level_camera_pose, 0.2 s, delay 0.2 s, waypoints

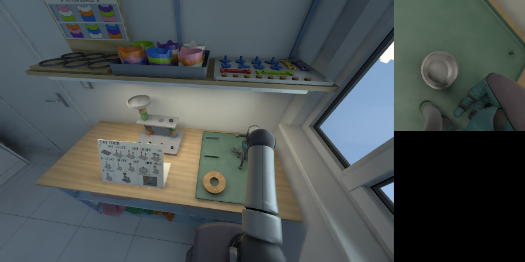R 366 816 615, 2 88 -47, 6 47 88, 5, tips 15 32 125, 16 61 125, 6 44 74, -10 40 66, -21 39 60. Base. Camera 862, 0 69 73, 100 0 0
R592704404502588453506547588005t500500500i500500500m500500500r500500500l500500500 B500500500

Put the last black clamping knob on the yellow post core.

R591707403502588453506546588005i500501500
